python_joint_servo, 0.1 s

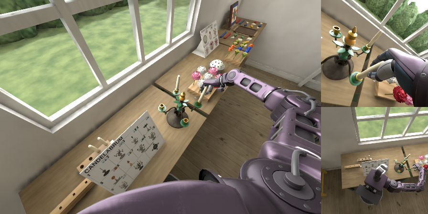R joints 60 63 -76 67 109 -42 -38, 544 -375 301, -2 7 -100, 89 45 2, 14, tips 13 25 105, 18 53 106, 3 51 105, -8 34 56, -18 33 50. Torso joints 923. Base. Camera 122 -18 833, 56 -11 -82, -19 -98 0
arm.servo_j([1.047, 1.102, -1.326, 1.167, 1.911, -0.725, -0.655])
arm.gripper.move(0.014)
arm.move_thumb(0.013, 0.025, 0.105)
arm.move_index(0.018, 0.053, 0.106)
arm.move_middle(0.003, 0.051, 0.105)
arm.move_ring(-0.008, 0.034, 0.056)
arm.move_little(-0.018, 0.033, 0.050)
torso.move(0.923)
base.move(0.000, 0.000, 0.000)

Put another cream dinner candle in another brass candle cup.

arm.servo_j([1.035, 1.092, -1.324, 1.155, 1.916, -0.716, -0.668])
arm.gripper.move(0.001)
arm.move_thumb(0.013, 0.036, 0.102)
arm.move_index(0.018, 0.050, 0.105)
arm.move_middle(0.003, 0.045, 0.102)
arm.move_little(-0.017, 0.033, 0.050)
